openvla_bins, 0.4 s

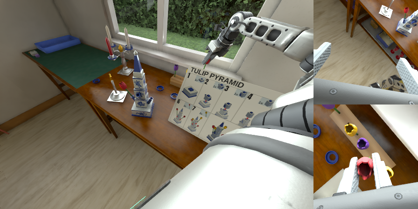R 278 -242 604, -21 37 91, 89 -31 33, 22. L -431 89 -49, 0 -9 100, 99 -10 -1, 110. Base. Head -33 48. Camera 513, 0 -67 -74

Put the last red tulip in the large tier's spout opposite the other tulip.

65 138 93 124 132 163 37 128 128 128 128 128 128 255 128 128 128 128 128
